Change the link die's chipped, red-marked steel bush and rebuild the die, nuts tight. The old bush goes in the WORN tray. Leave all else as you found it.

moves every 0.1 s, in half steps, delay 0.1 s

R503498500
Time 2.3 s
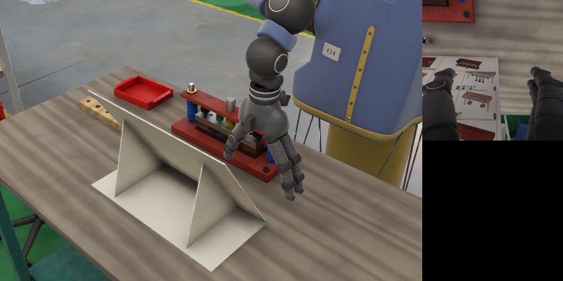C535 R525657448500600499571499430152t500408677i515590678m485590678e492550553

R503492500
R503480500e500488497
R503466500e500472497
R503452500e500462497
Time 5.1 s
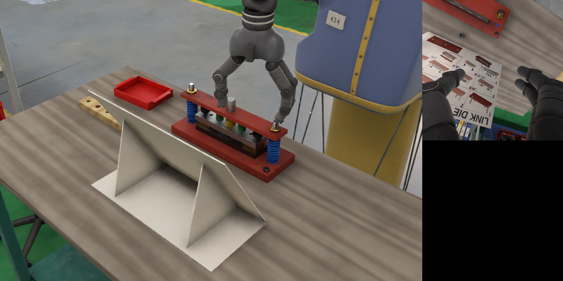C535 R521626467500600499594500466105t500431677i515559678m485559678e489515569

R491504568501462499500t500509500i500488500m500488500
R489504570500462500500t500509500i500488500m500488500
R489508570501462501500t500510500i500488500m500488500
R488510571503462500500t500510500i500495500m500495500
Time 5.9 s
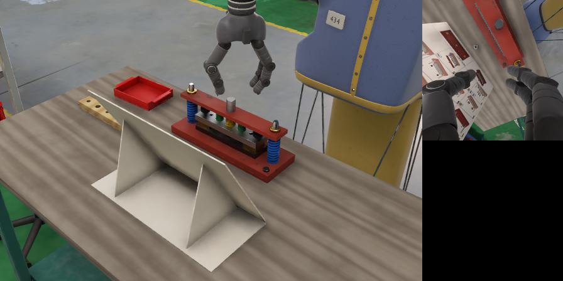C535 R515632499500600499596501528060t500456677i515539678m485539678e478510599

R491520565501462499500t500504500i500499500m500499500e479506554
R491522565500462500500t500510498i500492499m500492499
R491524565501462501500t500501500i500503500m500503500
R491526563501462501500
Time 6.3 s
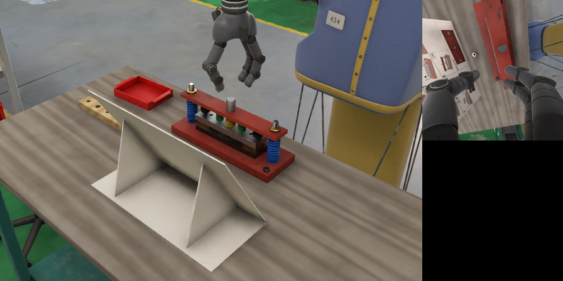C535 R512636512500600499586501551048t500463676i515534678m485534678e475511608

R493528554501466499500
R494528544501468499500e483512530
R497528530501476501500
R502526518501488501500
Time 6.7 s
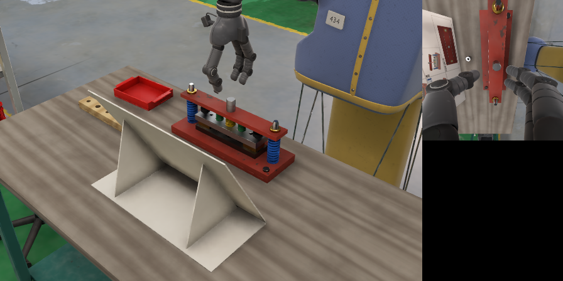C535 R510643523500600499570500571054t500461676i515537678m485537678e471513617

R503520508
R503506503500500500500
hold
hold
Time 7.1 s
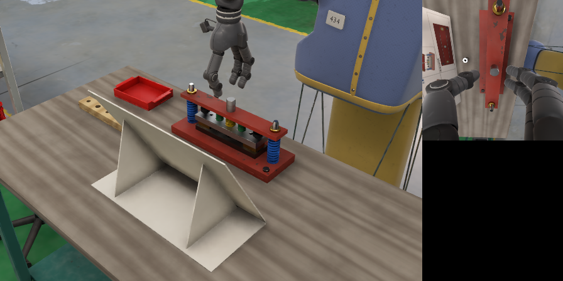C535 R510646524500600500568500573054t500461676i515538678m485538678e469515617

hold
R503498500
hold
R504496498
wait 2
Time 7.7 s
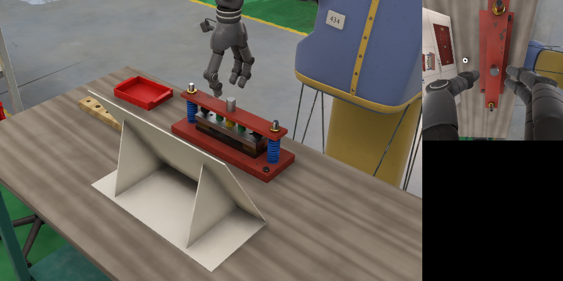C535 R510646524500600500568500573054t500461676i515538678m485538678e469515617

hold
R507514498t500504500i500496500m500496500
R508532497
R508548497t500504500i500496500m500496500e485524472
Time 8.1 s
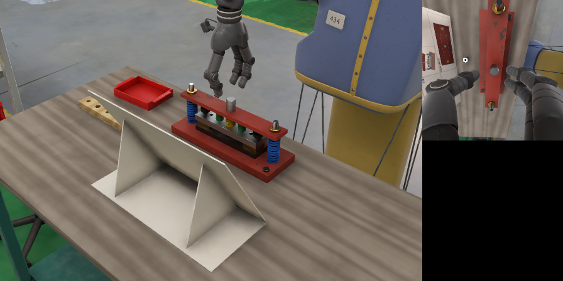C535 R511647524500600500568500573053t500462676i515537678m485537678e469515616

R507556498500498500500t500504500i500496500m500496500e484528471
R507546498t500504500i500496500m500496500
R504532501t500504500i500496500m500496500
R503514500t500504500i500496500m500496500
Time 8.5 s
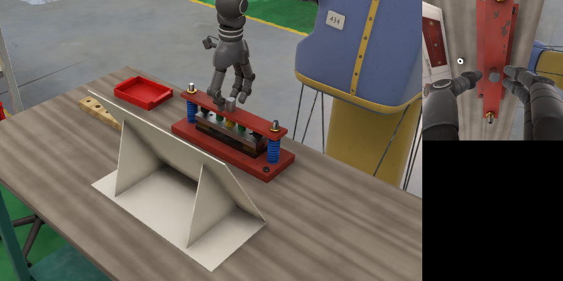C535 R511659523500600500568500574042t500467676i515532678m485532678e466520609

Rt500504500i500496500m500496500
Rt500504500i500496500m500496500
Rt500504500i500496500m500496500
Rt500504500i500496500m500496500
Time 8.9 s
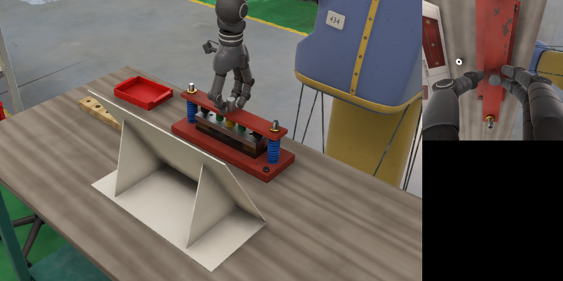C535 R511661523500600500568500574032t500472676i515527678m485527678e465522608

Rt500504501i500496501m500496501
Rt500504501i500496501m500496501
Rt500504500i500496500m500496500
Rt500506500i500494500m500494500
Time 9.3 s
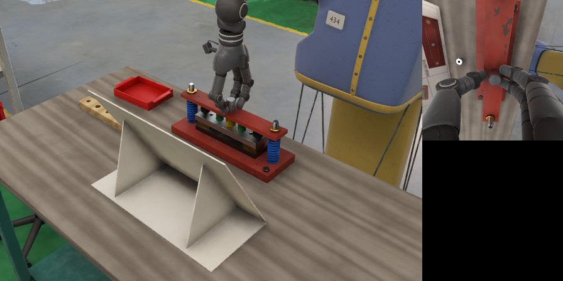C535 R511661523500600500568500574023t500477677i515522678m485522678e465522608

Rt500506500i500494500m500494500
Rt500505500i500499500m500499500
Rt500506497i500495498m500495498
Rt500518491i500485494m500485494
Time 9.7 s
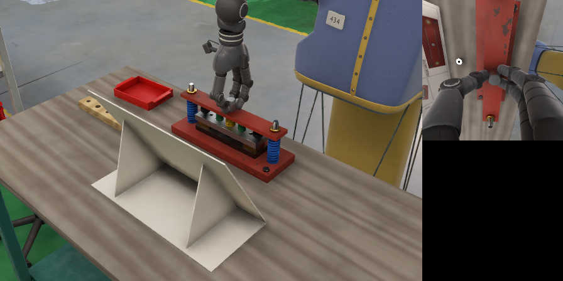C535 R511660523500600500568500574016t500481677i515520679m485520679e465522608

Rt500529484i500475489m500476489
R503494500503500497500t500532482i500474488m500474488
R503490500504500496500i500474488m500474488
R503486500
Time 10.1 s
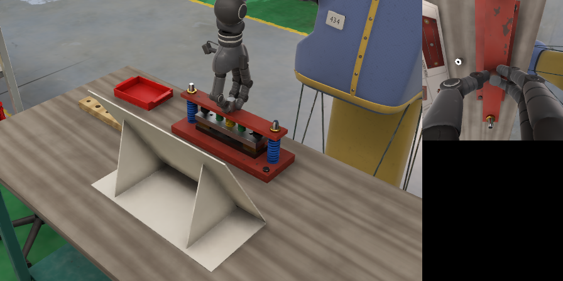C535 R511661523502600501568498574011t500484676i515517678m485517678e465522608

R504482501
R504478501
R503476500
R503480500
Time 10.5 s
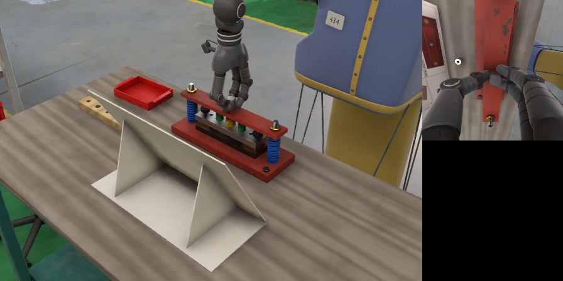C535 R511660523502600501568498574011t500484676i515517678m485517678e465522608

R503474500
hold
hold
R503472500
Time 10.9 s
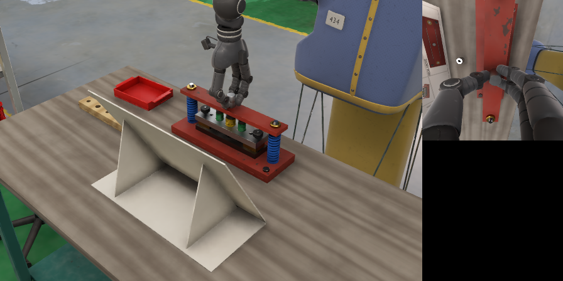C535 R511657523502600501568498574011t500484676i515517678m485517678e466521610

R503452500e513484515
R504436501e518476522
R504432501e519476526
R503438506e516480529
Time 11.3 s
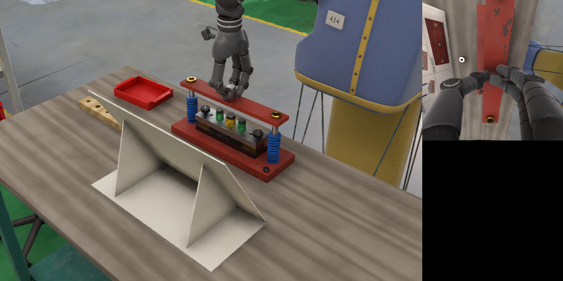C535 R511648524502600501568498574011t500484676i515517678m485517678e469516614

R498446514e512486534
R481454532e504492554
R460462548e496502571
R437474553e473530579
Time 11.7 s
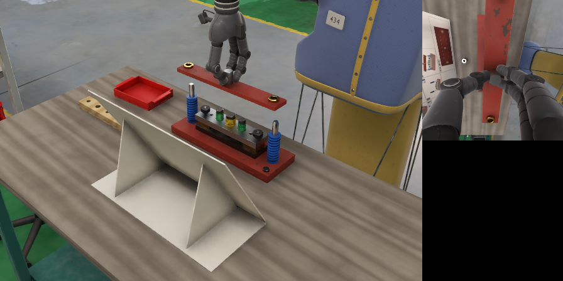C535 R508641528502600501568498574011t500484676i515517678m485517678e470514622

R417484551e457554575
R404496544503500500500e462550563
R401504536e476536554
R403508530e483530547
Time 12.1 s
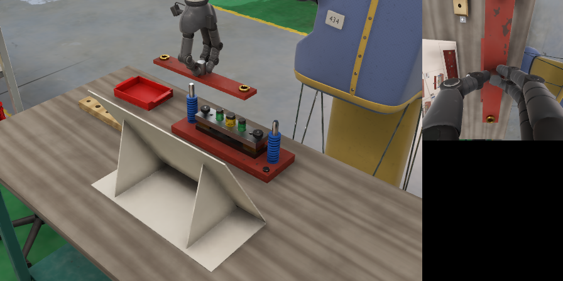C535 R486641540503600502567497574011t500484676i515517678m485517678e461524641

R405510528e483530542
R400514527e483530536
R400516524e484530529
R400518521e485530522
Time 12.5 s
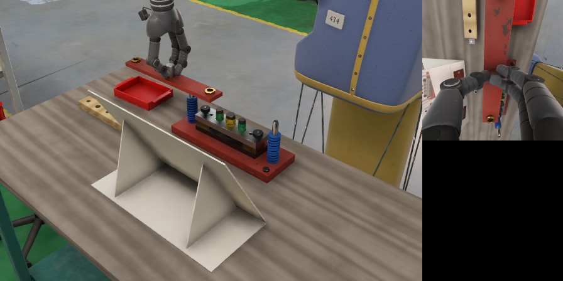C535 R467646545503600502568496574011t500484676i515517678m485517678e458529648

R402520520e486528515
R401524517e485528508
R401526514e483528501
R401528511e474544498
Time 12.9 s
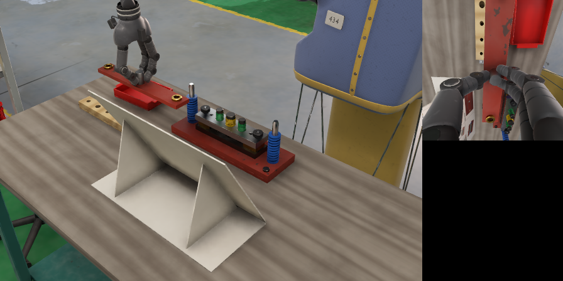C535 R445654550503600502568496574011t500484676i515517678m485517678e455536652

R403530510e469558498
R403536507e473550488
R407536503e479534475
R409540497e479534467
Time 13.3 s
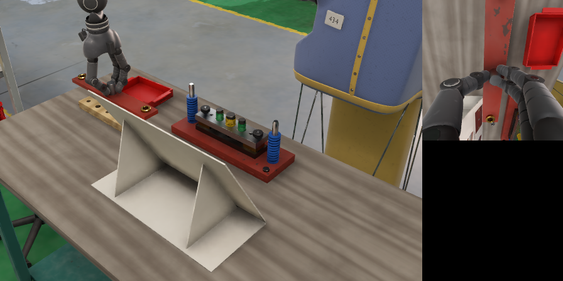C535 R423664552503600503568496574011t500484676i515517678m485517678e449546652

R413544493e471556467
R420554485e469562460
R429560480e474554451
R451552473e476556453
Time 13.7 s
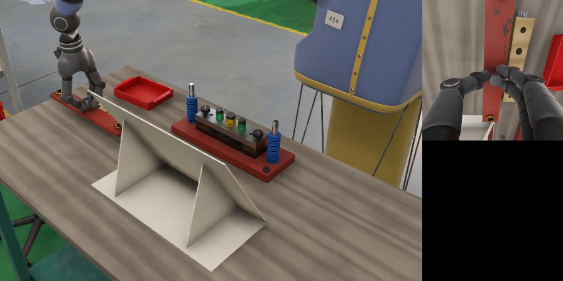C535 R404677550503600503568496574011t500484676i515517678m485517678e444556645

R472540471e479554461
R491524480e486536474
R501512490e492520482
R506498497e495510487
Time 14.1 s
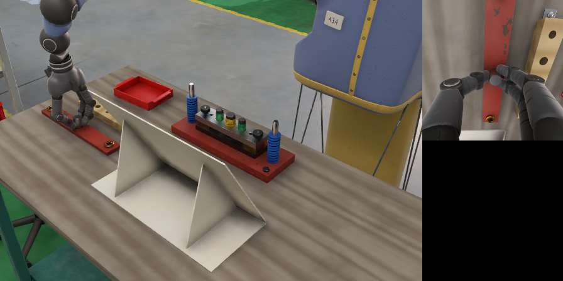C535 R398688546502600503568496573011t500484676i515517678m485517678e440565638

Re497508492
hold
hold
R503502497t500524488i500481492m500481492
Rt500508497i500493498m500493498
